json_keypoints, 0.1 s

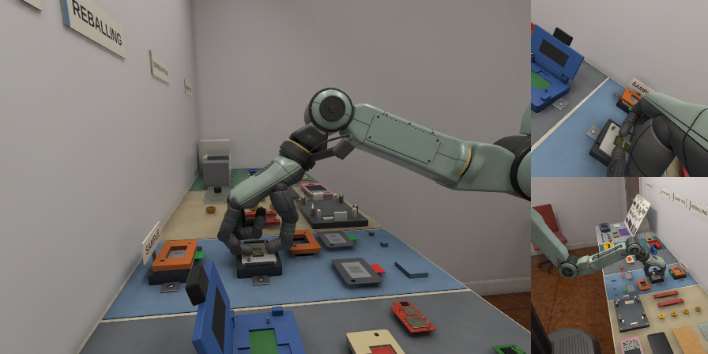R 684 -118 17, 1 8 -100, 100 -9 0, 8, tips 22 37 128, 24 76 130, 8 52 87, -13 49 78. Base. Camera 764 299 234, -21 -96 -20, -98 22 -2
{"arm": {"points": [683.3, -128.0, 137.0, 670.2, -116.8, 17.4, 698.3, -119.3, 17.4], "thumb": [21.8, 36.7, 128.5], "index": [23.6, 75.5, 130.0], "middle": [8.3, 52.4, 87.2], "ring": [-13.5, 48.6, 77.7]}, "base": [0.0, 0.0, 0.000]}

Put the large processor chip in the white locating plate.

{"arm": {"points": [682.1, -127.5, 136.8, 669.0, -116.1, 17.2, 696.9, -118.7, 17.2], "thumb": [21.8, 36.1, 128.6], "index": [23.5, 75.2, 130.0], "middle": [8.3, 52.4, 87.7], "ring": [-13.5, 48.5, 77.8]}, "base": [-0.1, 0.0, 0.000]}
